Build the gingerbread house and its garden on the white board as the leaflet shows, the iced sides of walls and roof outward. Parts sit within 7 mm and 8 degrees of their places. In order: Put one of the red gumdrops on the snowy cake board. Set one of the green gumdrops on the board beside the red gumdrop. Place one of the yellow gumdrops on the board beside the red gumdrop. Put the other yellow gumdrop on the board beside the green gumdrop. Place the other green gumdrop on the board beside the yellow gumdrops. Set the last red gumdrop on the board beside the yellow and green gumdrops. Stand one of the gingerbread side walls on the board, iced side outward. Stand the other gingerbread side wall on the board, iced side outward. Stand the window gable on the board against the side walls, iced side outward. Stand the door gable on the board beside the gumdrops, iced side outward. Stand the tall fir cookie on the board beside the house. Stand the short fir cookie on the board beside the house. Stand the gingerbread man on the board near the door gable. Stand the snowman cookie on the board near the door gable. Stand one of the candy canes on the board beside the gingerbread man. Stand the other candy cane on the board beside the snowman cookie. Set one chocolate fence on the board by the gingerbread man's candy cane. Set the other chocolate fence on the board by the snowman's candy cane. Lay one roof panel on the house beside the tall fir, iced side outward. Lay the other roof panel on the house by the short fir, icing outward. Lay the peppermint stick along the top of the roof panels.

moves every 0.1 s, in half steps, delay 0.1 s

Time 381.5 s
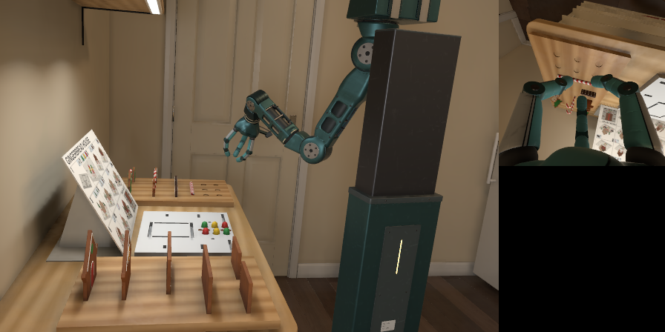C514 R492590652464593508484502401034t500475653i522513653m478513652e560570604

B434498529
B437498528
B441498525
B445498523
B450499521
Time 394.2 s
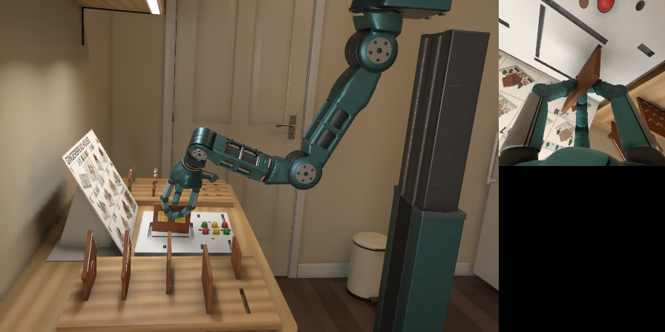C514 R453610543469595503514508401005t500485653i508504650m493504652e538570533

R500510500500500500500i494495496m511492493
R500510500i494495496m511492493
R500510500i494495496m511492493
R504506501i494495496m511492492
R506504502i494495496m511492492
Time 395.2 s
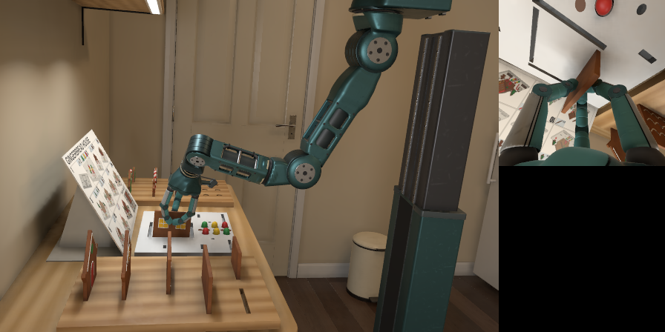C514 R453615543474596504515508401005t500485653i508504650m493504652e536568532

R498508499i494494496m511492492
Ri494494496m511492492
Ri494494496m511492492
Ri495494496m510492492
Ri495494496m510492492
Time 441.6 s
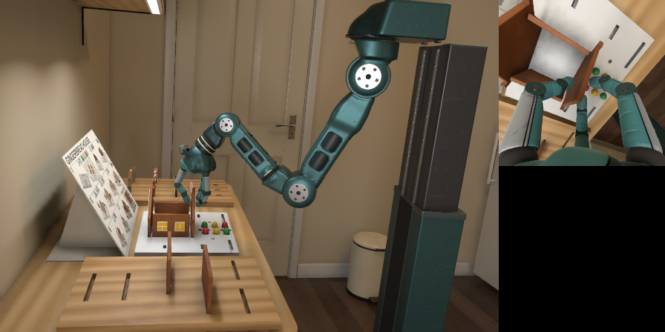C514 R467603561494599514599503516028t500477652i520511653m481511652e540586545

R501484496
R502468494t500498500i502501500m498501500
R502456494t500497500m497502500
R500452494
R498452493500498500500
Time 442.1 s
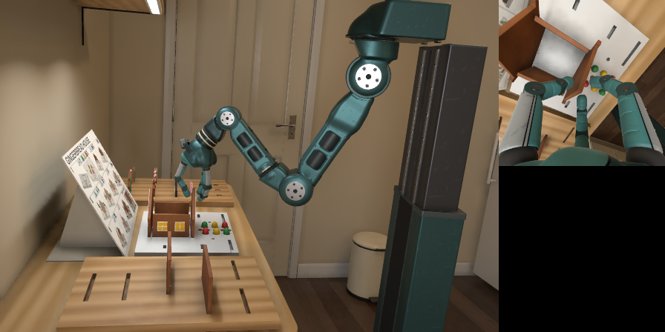C514 R467596560494599514599503516032t500475653i521512653m479512652e535584545

R491452495500494500500
R464454501501484503500
R436460509505472504500
R420468518506466506500
R419474524506466506500
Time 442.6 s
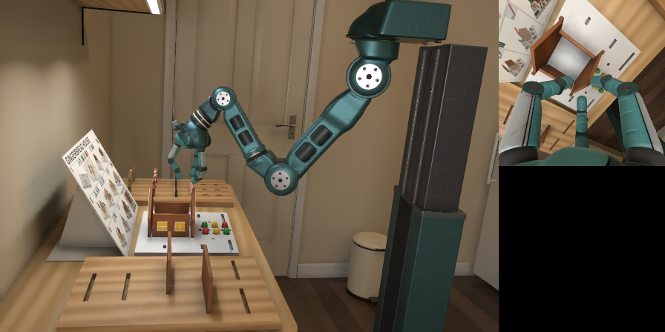C514 R457584560490598516595505531034t500475653i521512653m478513653e523575548

R433482524504472506500
R447488521504478506500
R466492514503486505500
R480494508501492504500
R491498503501496503500
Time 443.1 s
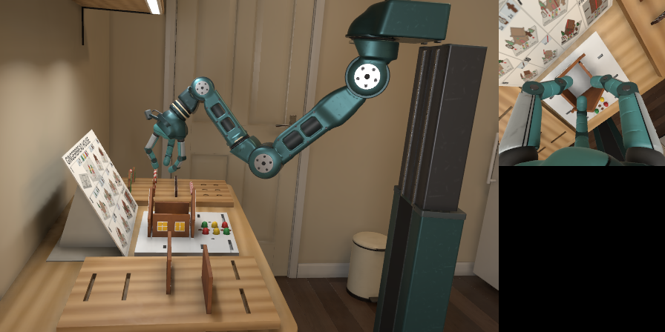C514 R442580566482597516586507551034t500475653i521512653m478513653e516568553

R497500501
hold
hold
B500500498
B498500491
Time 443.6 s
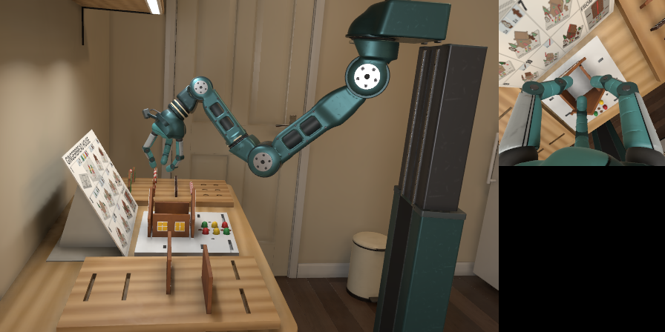C514 R441580566481597517585508552034t500475653i521512653m478513653e516568553

B496500481
B495500471
R503498503 B493500462
B491500453
B490501445
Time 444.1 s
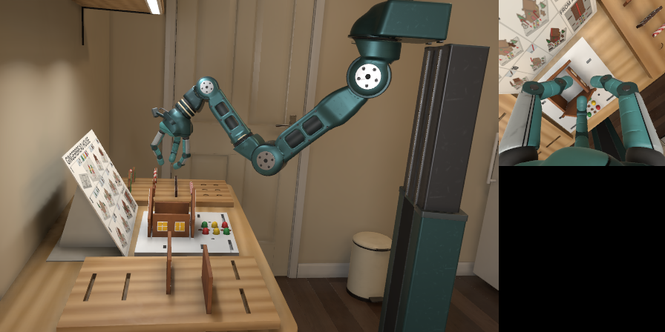C514 R448580581483597518590507543034t500475653i521512653m478513653e521568562

B489501438
R502500502 B487501433
B486501429
B486501424
B486501422
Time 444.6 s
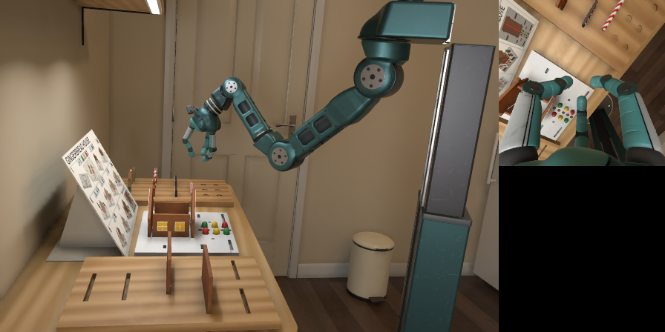C514 R470580615488597522598507519034t500475653i521512653m478513653e537568579

R500500500 B485501421
B485501421
B485501422
B486501425
B486501428
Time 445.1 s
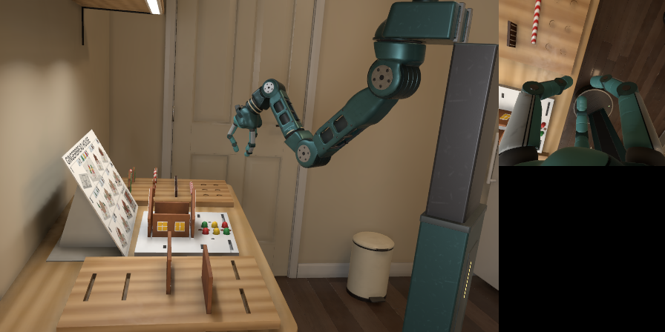C514 R508580647495597524599508489034t500475653i521512653m478513653e560568592

B487501433
B488501439
B490501446
R497500499 B492501453
B493501462
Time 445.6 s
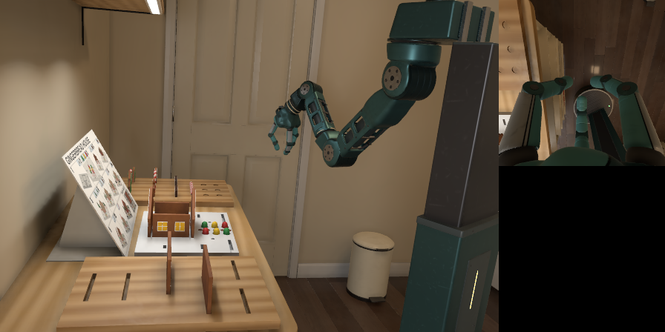C514 R543580664501597525594508466034t500475653i521512653m478513653e580568598

R497500499 B494500472
B496500481
B499500490
R496500498 B503500494
R496502501 B511500490
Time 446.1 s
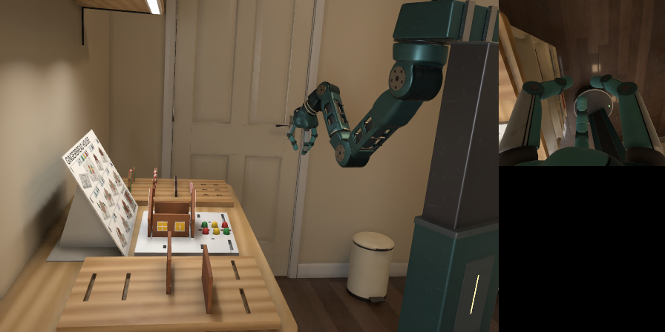C514 R555580667503597525591508458034t500475653i521512653m478513653e585568599

B521500481
B532499470
R499504508 B541499460
B549498454
B556498448
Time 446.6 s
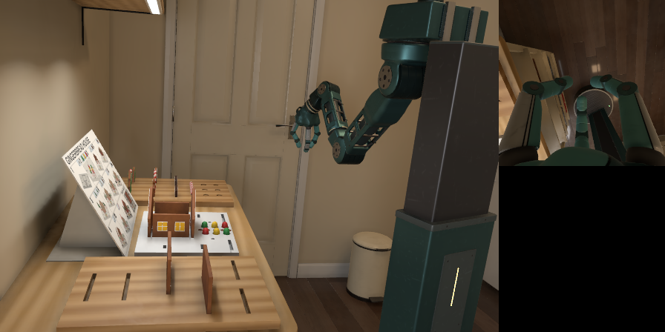C514 R561580686506597525586508450034t500475653i521512653m478513653e585568618

R503502503 B561497443
B565496440
B566496439
B566496440
B564496442
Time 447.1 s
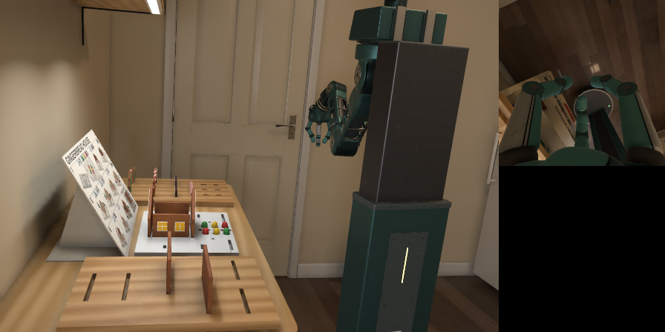C514 R583580726511597522573507432034t500475653i521512653m478513653e591568654

B561497446
B555497452
B548498456
R500496496 B540498464
B530499473
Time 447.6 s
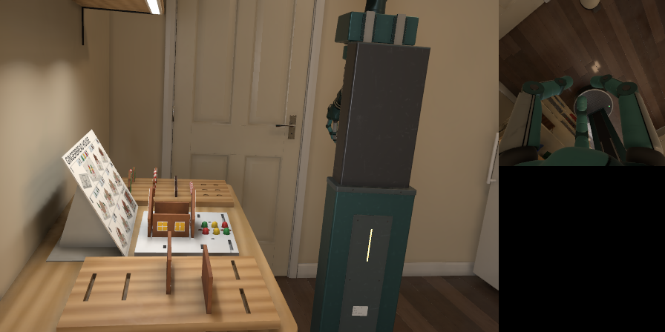C514 R608580756515597520558507419034t500475653i521512653m478513653e602568682

R498496495 B520499482
R496496494 B510499492
B503499501
B500499509
B502499516
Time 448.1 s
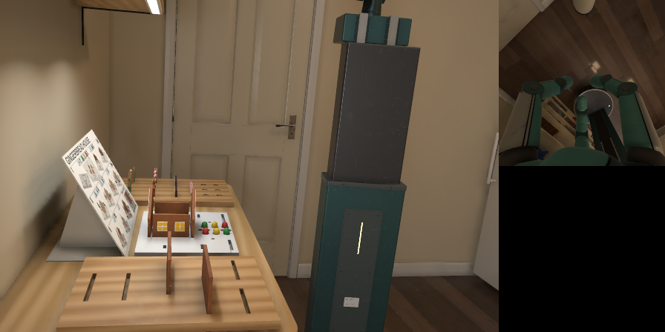C514 R614580762516597519555507417034t500475653i521512653m478513653e603568688

B504499523
B505499530
R498504506 B506499538
R497500501500498500500 B508500545
R497498496 B509500551
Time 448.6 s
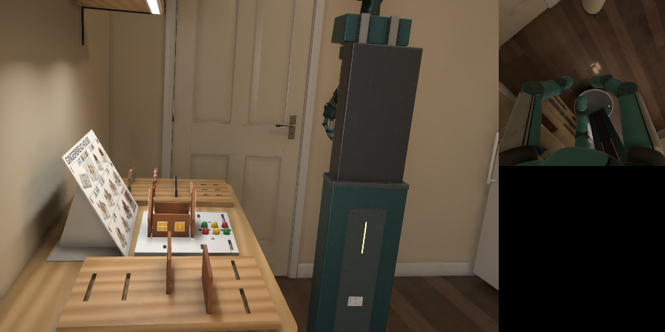C514 R597580766514597521564507423034t500475653i521512653m478513653e593568691

B509500556
B510500562
R499500502 B511500568
R497500500 B512500573
B513500576
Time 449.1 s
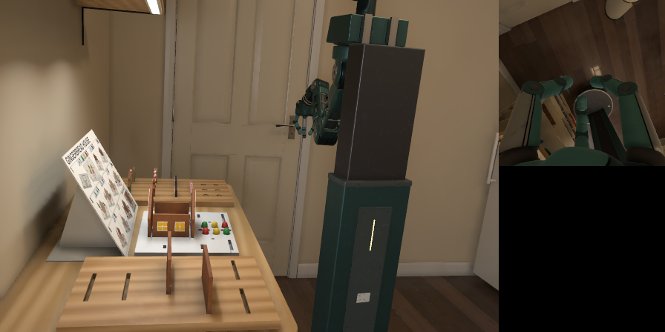C514 R560580769508597523580508440034t500475653i521512653m478513653e573568695

B513500580
B513500583
B514501585
B515501587
B515501588
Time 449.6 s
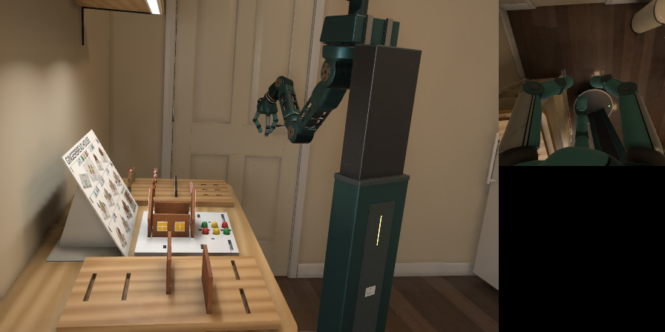C514 R513580759501597525594508466034t500475653i521512653m478513653e546568693

B514501587
B514501586
B514501585
B514501582
B513501579
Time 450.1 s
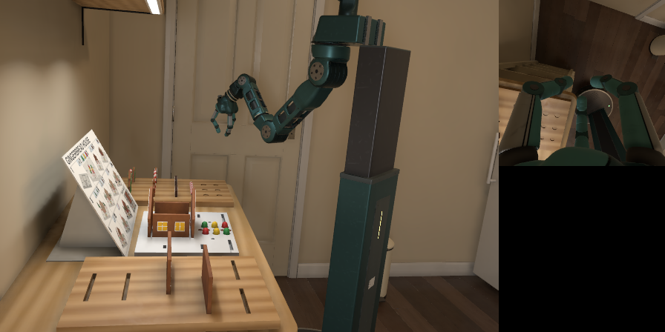C514 R468580735493597524600508497034t500475653i521512653m478513653e521568683

B512501575
B512501571
B511501566
B510500561
B509500555
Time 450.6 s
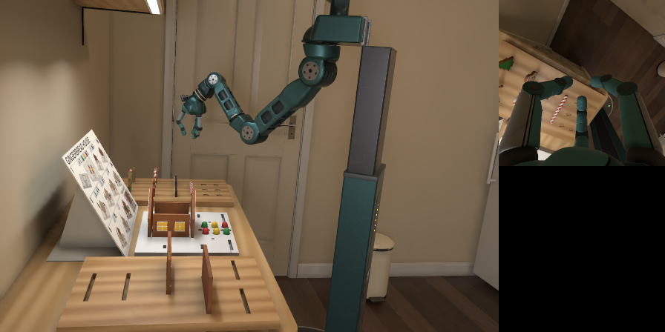C514 R438580705487597521597507524034t500475653i521512653m478513653e504568668

B509500549
R502500502 B508500542
B506500534
B505500528
B503500520
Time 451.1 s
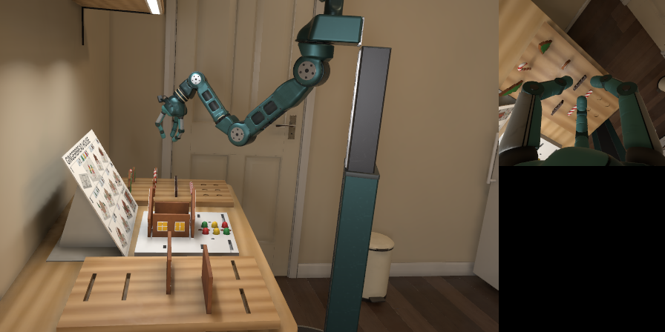C514 R424580683484597519592507539034t500475653i521512653m478513653e495568658

R502498502 B502500512
hold
hold
hold
R491504486500494498500 B500500500
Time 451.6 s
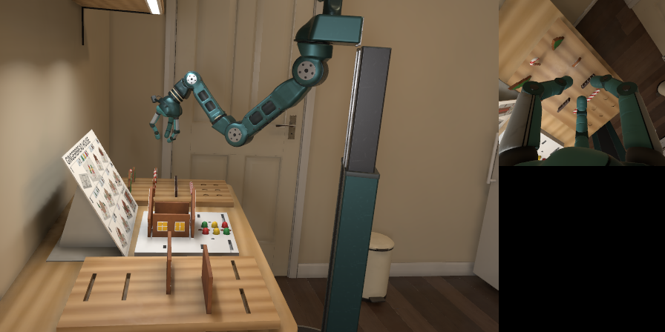C514 R422580678483597518590508542034t500475653i521512653m478513653e494568657

R480508467501486496500
R466514446502476492500
R455520428500468490500
R449522416500462490500
R448524412500458490500
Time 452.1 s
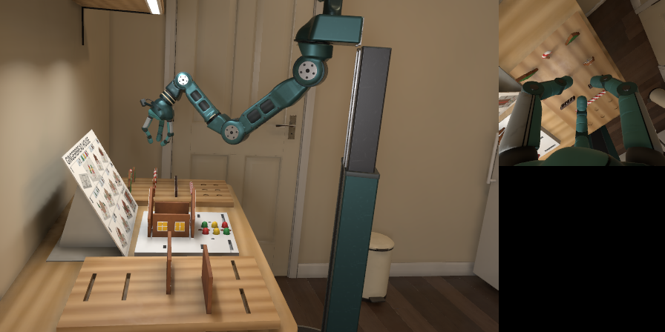C514 R414584665486598516580502560034t500475653i521512653m478513653e488564651

R451526409500458492500
R455530409502458492500
R460534413502460492500
R467534420502462492500
R478534436501468494500
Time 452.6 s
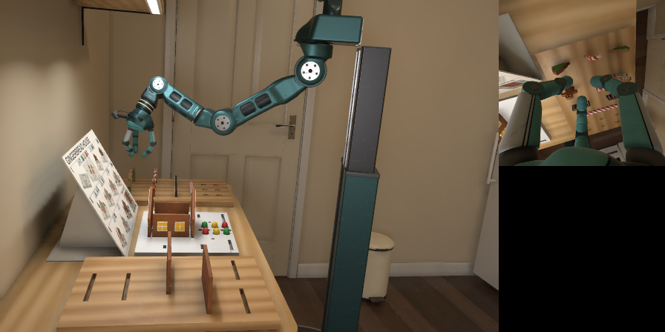C514 R402592641490599513551494586034t500475653i521512653m478513653e478553641

R487530453501476496500
R492522470500484498500
R495514483500490500500
R498506491
R500502498500498500500
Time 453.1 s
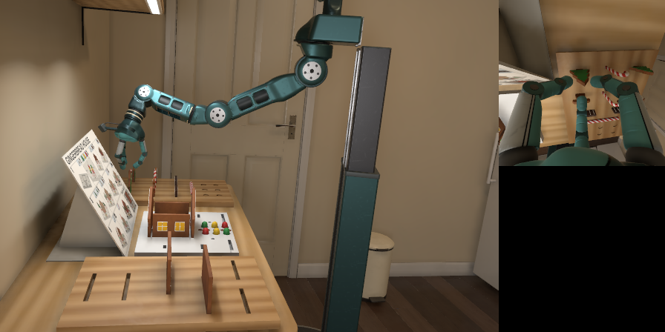C514 R399598631491599512535492593034t500475653i521512653m478513653e476549637

hold
hold
hold
R501514504
R500528508
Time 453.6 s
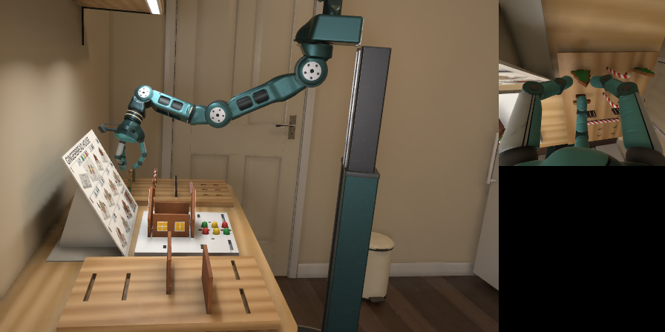C514 R399599631491599512534492594034t500475653i521512653m478513653e476550638

R500538508
R499542506
R499544506
R499542506
R499536504
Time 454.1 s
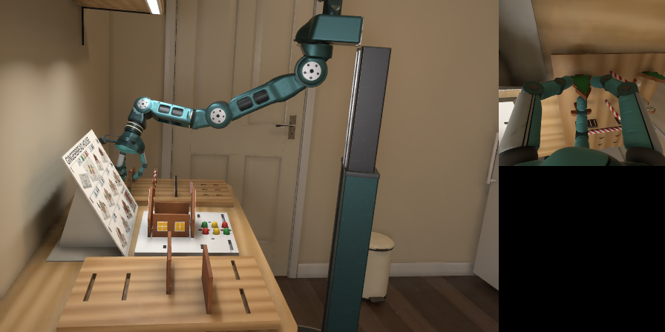C514 R399611633491599512534491593034t500475653i521512653m478513653e476550639

R499528504
R499520504
R500512502
hold
hold
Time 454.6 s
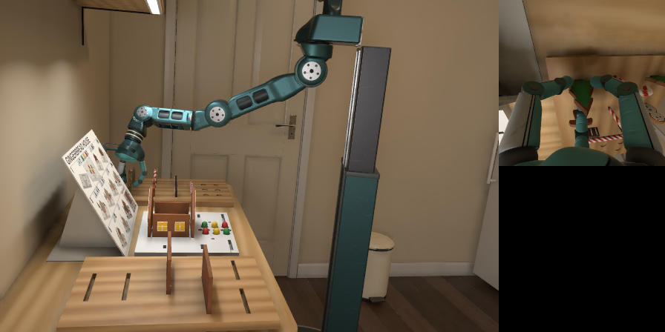C514 R399616633491599512534492593034t500475653i521512653m478513653e476549639

Rt500503500i497498500m503499500
Rt500505500i495497500m504497500
Rt500505500i495497500
Rt500505500i495497500m505497500
Rt500505500i495497499m505497500
Rt500505500i494497499m505497500
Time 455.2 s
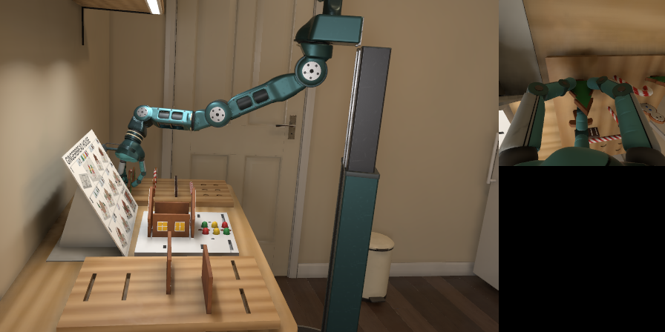C514 R399616633491599512534492594019t500482653i515509653m484509653e476549639

Rt500505500i495497500m505497500
Rt500505500i496498500m505497500
Rt500505500i499500500m501500500
Rt500506499m500500499
Rt500506499
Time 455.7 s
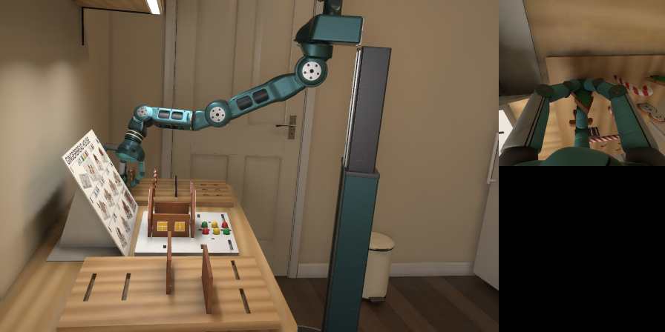C514 R399616633491599512534492594011t500489653i511507653m486508654e476549639

Rt500502499i497498499m505497498
Rt500504498i492495496m512493495
Rt500508495i487492492m516491491
Rt500510494i486492491m517490490
Ri488494493
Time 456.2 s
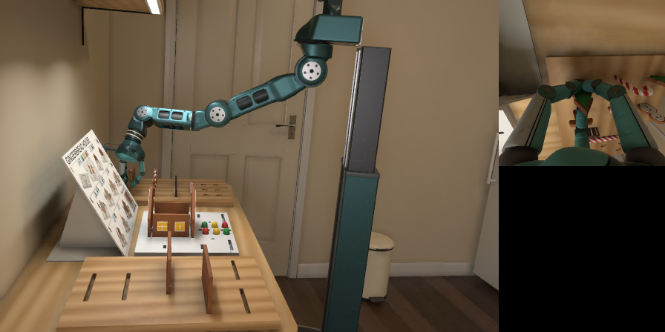C514 R399616633491599512534492593005t500491652i508504651m487508653e476549639

Rm516491491
Rt500508496i490495494
Ri490495494
R500498500
R500486500
R500476500
R500468500i489496494
R504462499498500498500i489496494
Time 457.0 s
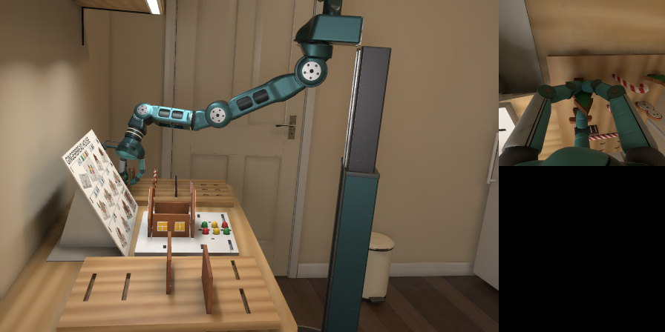C514 R399612633491599512534492594005t500492651i507504651m487508653e476550639

R518450491495500495500t499508496i489496495
R526438481489502494500t499508496i489496495m516490491
R533432460487502493500t499508496i489496495
R535432440489500494500t499508496i489497494
R534442421491498494500t499508496i489497494
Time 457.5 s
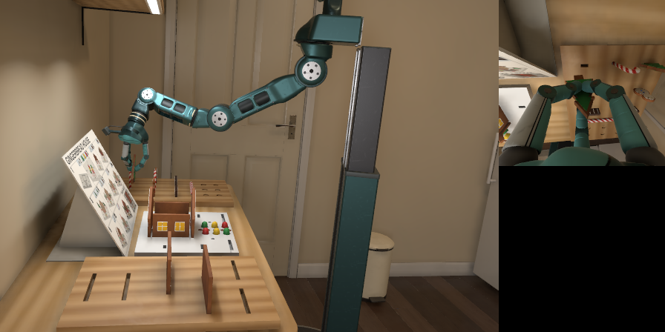C514 R405596627495600504535498594004t500492651i507504651m487508653e478554637

R528452410493498495500t499508496i489497494m516490490
R525460405493500495500t499507496i490497494m516490490
R522466402495500497500t499507496i490497494m516490490
R522470402494498499500t499507496i490498494m516490490
R524472401494498499500t499507496i490498495m516489490
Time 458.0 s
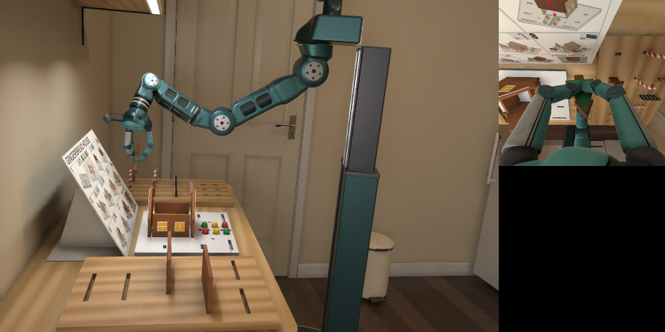C514 R412585601498600498534502594004t500492651i507504651m487508653e479554625

R524476401t499507496i490498495m516489490
R524480399496500499500t499507496i490498495m516489490
R526484399494500499500t499507496i490498495m517489490
R528486400494500499500t499507496i490498495m517489490
R530490400496500499500t499507496i490498495m517489490
